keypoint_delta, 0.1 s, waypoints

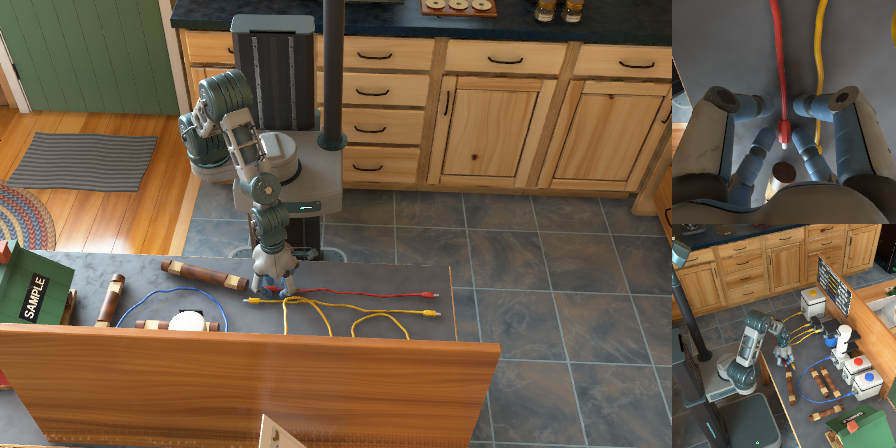R -135 1382 1075, 1 100 0, -75 1 -67, 35, tips 0 -27 157, 27 0 157, 0 27 157, -27 0 157. Base. Camera 1401, 1 73 68, 100 -1 0

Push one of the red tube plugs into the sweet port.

R500500501503499501497499495t500500500i501500500m500500500r500500500 B500500500
